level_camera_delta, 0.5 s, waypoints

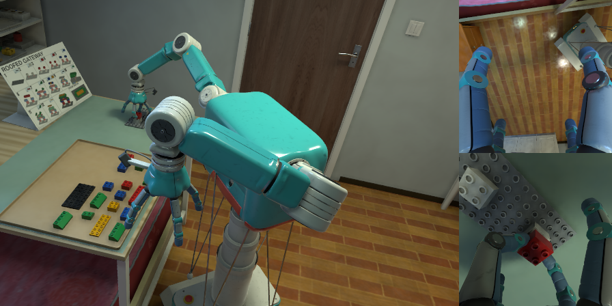R -330 893 1590, 0 100 0, -18 0 -98, 25, tips 0 -19 122, 75 0 121, 0 20 122, -75 0 122. L -57 522 538, 0 100 -1, -47 0 88, 126, tips 0 73 123, 73 0 123, 0 -73 123, -73 0 123. Base. Camera 1702, 8 55 83, 99 -14 0

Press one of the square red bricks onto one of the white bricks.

R501514499500500500485t500522487i501500500m500469480r500500500 L500500500
